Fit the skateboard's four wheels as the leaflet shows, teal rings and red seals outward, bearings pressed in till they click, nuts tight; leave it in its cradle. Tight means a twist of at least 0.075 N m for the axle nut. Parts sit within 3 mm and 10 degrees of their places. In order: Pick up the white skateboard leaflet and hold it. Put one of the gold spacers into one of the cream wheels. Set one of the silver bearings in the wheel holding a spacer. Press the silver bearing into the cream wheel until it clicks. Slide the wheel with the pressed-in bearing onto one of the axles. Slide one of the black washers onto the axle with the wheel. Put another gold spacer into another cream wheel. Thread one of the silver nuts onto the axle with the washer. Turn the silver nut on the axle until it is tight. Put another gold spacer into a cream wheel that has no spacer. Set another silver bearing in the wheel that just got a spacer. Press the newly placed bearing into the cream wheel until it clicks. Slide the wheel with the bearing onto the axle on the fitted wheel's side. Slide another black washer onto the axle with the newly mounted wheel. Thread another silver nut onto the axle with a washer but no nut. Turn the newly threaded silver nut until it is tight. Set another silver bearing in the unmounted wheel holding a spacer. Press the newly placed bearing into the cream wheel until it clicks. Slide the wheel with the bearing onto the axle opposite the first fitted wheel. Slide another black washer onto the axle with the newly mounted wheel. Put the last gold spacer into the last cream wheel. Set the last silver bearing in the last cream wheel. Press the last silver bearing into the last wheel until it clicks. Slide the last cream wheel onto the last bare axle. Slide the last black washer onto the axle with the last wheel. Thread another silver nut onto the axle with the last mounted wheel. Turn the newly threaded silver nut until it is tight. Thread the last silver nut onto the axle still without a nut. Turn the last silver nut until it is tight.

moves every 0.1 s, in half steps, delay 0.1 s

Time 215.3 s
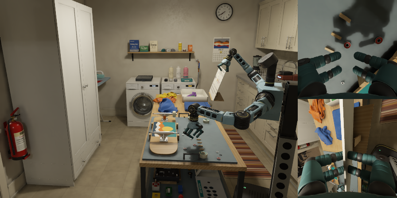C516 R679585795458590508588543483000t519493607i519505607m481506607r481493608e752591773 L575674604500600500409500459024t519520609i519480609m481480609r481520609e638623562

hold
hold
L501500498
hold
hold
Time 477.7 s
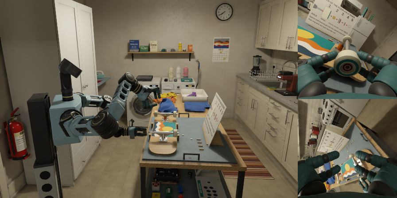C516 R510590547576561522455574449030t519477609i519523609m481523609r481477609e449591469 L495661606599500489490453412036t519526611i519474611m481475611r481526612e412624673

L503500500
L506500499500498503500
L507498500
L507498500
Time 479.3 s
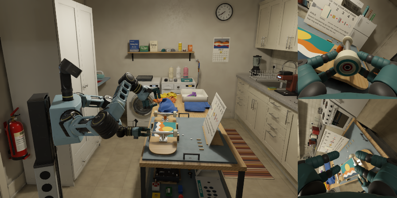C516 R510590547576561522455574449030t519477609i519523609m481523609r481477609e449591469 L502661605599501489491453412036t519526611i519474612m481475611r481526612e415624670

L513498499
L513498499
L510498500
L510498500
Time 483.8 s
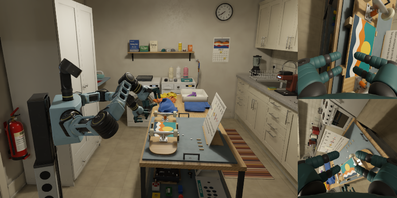C516 R510590547576561522455574449030t519477609i519523609m481523609r481477609e449591469 L489654651546583531586449509025t519520609i519480609m481480609r481520609e404612682

L490482579456452540500
L489484576458454538500
L490486569463458535500
L490488562466464530500
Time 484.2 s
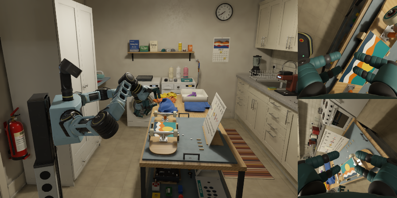C516 R510590547576561522455574449030t519477609i519523609m481523609r481477609e449591469 L487651665515598514586480547025t519520609i519480609m481480609r481520609e407610680

L492490549475472524500
L493492537483480517500
L496496519491488509500
hold
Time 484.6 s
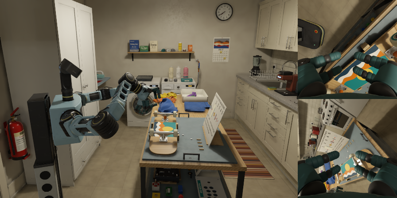C516 R510590547576561522455574449030t519477609i519523609m481523609r481477609e449591469 L486650673500600501579499561025t519520609i519480609m481480609r481520609e411608677

hold
L497498500
hold
L497498500500500500500
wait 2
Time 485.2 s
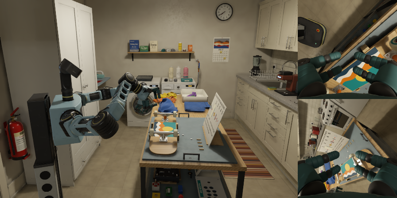C516 R510590547576561522455574449030t519477609i519523609m481523609r481477609e449591469 L486650674500600500578500563025t519520609i519480609m481480609r481520609e411608677

B501500497
B503500490
B506500478
B510500466
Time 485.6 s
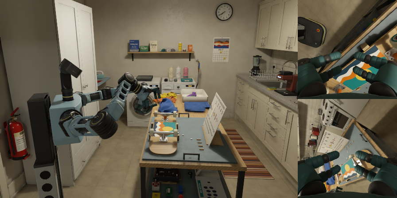C516 R510590545576561521455574450030t519477609i519523609m481523609r481477609e449591469 L488649672500600500579500561025t519520609i519480609m481480609r481520609e412608676

B513500454
B516500445
B518499436
B520499429
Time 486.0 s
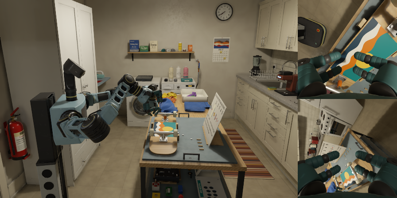C516 R512590526578561510448574457030t519477609i519523609m481523609r481477609e441591461 L508650655499600500587501550025t519520609i519480609m481480609r481520609e430608671

B522499423
B523499419
B524498417
B524499417
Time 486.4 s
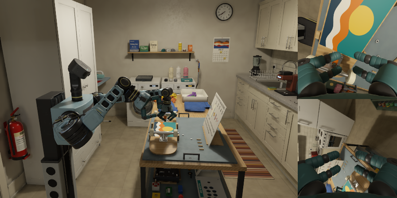C516 R509590496579561492440574469030t519477609i519523609m481523609r481477609e426591448 L533650623499600500596501529025t519520609i519480609m481480609r481520609e460608656

B523499419
B522499423
B520499428
B518499435
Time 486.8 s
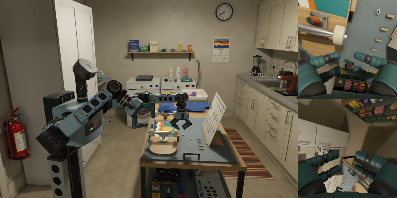C516 R498590464574561473434574485030t519477609i519523609m481523609r481477609e403591437 L553650581499600500600501505025t519520609i519480609m481480609r481520609e494608628

B516499444
B513499454
B510500465
B507500476
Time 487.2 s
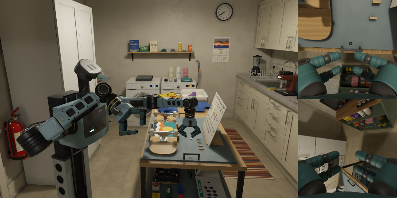C516 R488590447570561463433574495030t519477609i519523609m481523609r481477609e390591435 L559650555499600501600501491025t519520609i519480609m481480609r481520609e507608610

B503500489
hold
hold
hold
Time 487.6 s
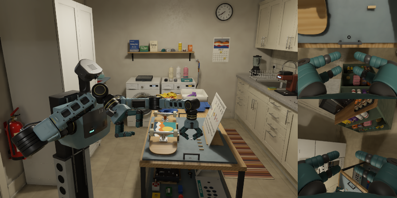C516 R486590445569561462433574496030t519477609i519523609m481523609r481477609e388591434 L559650552500600500599500489025t519520609i519480609m481480609r481520609e508608608

hold
hold
hold
hold
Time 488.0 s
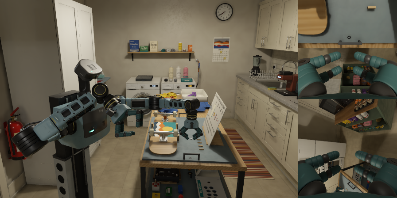C516 R486590445569561462433574496030t519477609i519523609m481523609r481477609e388591434 L559650552500600500599501489025t519520609i519480609m481480609r481520609e508608608

L498514503
L499532504
L503558507
L505576506
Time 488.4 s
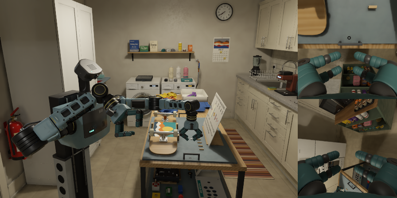C516 R486590445569561462433574496030t519477609i519523609m481523609r481477609e388591434 L559653552500600500599500489025t519520609i519480609m481480609r481520609e508609608

L506586509
L506584509498498499500
L504570508
L503552507
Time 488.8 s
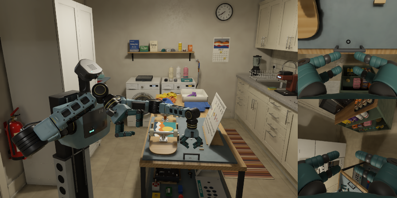C516 R486590445569561462433574496030t519477609i519523609m481523609r481477609e388591434 L561668554499600500599501489025t519520609i519480609m481480609r481520609e508616609

L501530506
hold
L499504502
hold
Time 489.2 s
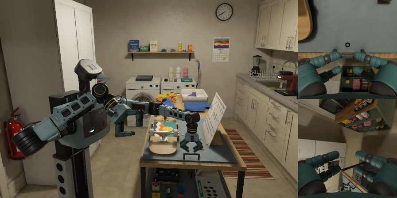C516 R486590445569561462433574496030t519477609i519523609m481523609r481477609e388591434 L561672554500600500599500490025t519520609i519480609m481480609r481520609e507618609

hold
hold
L498512499t500498499i500502499m500502499r500498499
L498526496t500496497i500506497m500506497r500494497
L498540496501500498500t500498499i500502499m500502499r500498499
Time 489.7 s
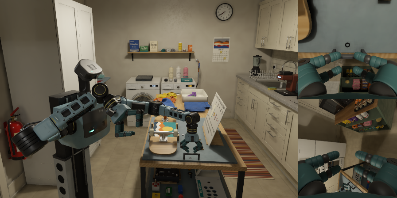C516 R486590445569561462433574496030t519477609i519523609m481523609r481477609e388591434 L561673554500600500599500490023t519520609i519481609m481481609r481519609e507618609

L497546498t500496498i500506497m500506497r500494497
L497548500t500500501i500501500m500501500r500499500
L499548502t500497499i500505498m500505498r500495498
L498546503t500501501i500498502m500498502r500502502
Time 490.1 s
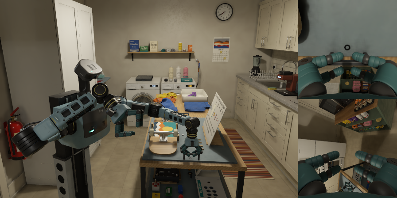C516 R486590445569561462433574496030t519477609i519523609m481523609r481477609e388591434 L561680553500600500599500490016t519516608i519485607m481485607r481515607e507621608

L499540502t500501501
L497526500
L497512500
Li500499501m500499501r500501501
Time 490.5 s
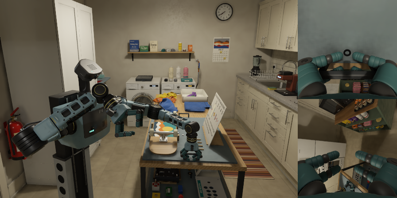C516 R486590445569561462433574496030t519477609i519523609m481523609r481477609e388591434 L561687553500600500599500490018t519517609i519483608m481484608r481516608e506624607

hold
hold
L499500502
hold
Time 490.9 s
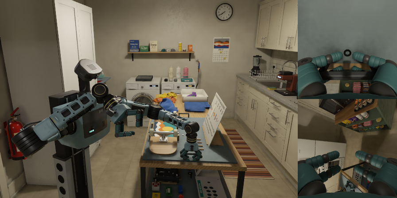C516 R486590445569561462433574496030t519477609i519523609m481523609r481477609e388591434 L561687553500600500599500490018t519517609i519483609m481483609r481517609e506624607

hold
hold
Li500499501
hold
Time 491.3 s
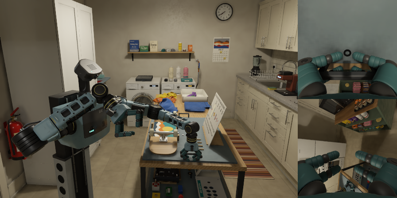C516 R486590445569561462433574496030t519477609i519523609m481523609r481477609e388591434 L561687553500600500599500490018t519517609i519483609m481483609r481517609e506624607

hold
Lt500495501i500504501m500505500r500495500
L497502500
Lt500495500i500505500m500505500r500495500
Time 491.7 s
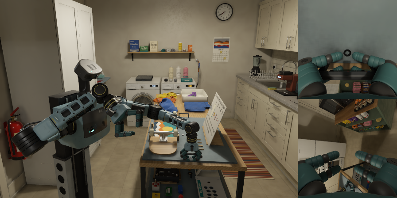C516 R486590445569561462433574496030t519477609i519523609m481523609r481477609e388591434 L561686553500600500599500490013t519514609i519485609m481486609r481514609e506624607

L499502502t500495500i500505500m500505500r500495500
L499500502t500495500i500505500m500505500r500495500
Lt500495500i500505500m500505500r500495500
Lt500501500i500500501m500505500r500495500
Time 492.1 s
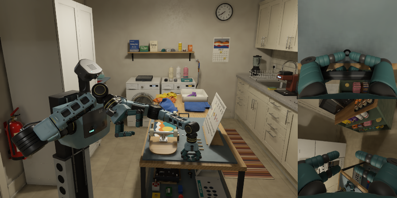C516 R486590445569561462433574496030t519477609i519523609m481523609r481477609e388591434 L561686553501600500599500490006t519510610i519488610m481491609r481509609e506624607

L496502502t500499499i500501499m500501500r500499500
Lt500497498i500504497m500502498r500498498
Lt500496498i500504497m500502497r500498497
L499500502
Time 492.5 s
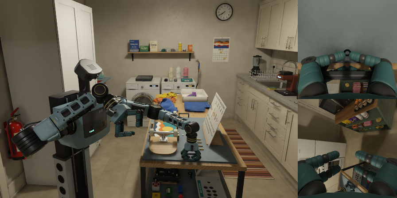C516 R486590445569561462433574496030t519477609i519523609m481523609r481477609e388591434 L561686553501600500599499490006t519510609i519489609m481493608r481507608e506624607

Li500505497m500502498r500498498
hold
hold
hold
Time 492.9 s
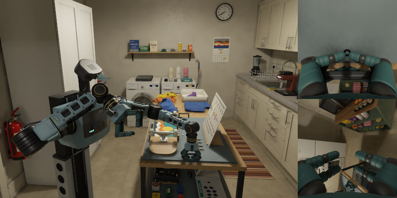C516 R486590445569561462433574496030t519477609i519523609m481523609r481477609e388591434 L561686553500600500599500490006t519510609i519488609m481494608r481507608e506624607

hold
hold
hold
L497498500
